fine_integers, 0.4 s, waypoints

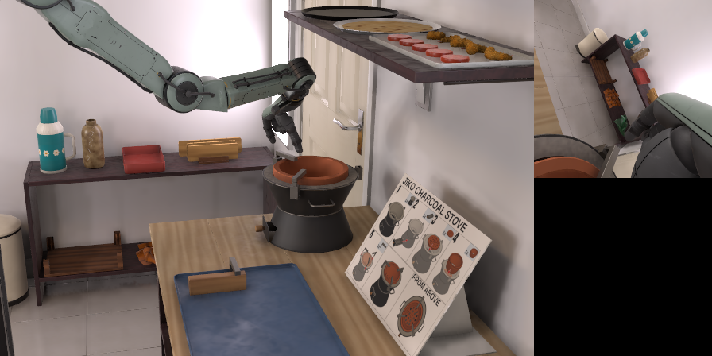R 725 272 259, 31 12 -95, -37 93 0, 65, tips 20 -1 149, 19 114 150, 8 52 89, -13 48 80. Base. Camera 57 -1643 860, 29 90 -33, 95 -30 0
72516,27175,25898,-5273,27626,837,6537,1955,-143,14897,1919,11361,15019,787,5248,8939,-1330,4824,7965,0,0,0

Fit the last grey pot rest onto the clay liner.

67824,20929,27273,-5283,27658,864,6567,1960,-139,14895,1924,11388,15014,788,5270,8920,-1321,4827,7956,21,0,11
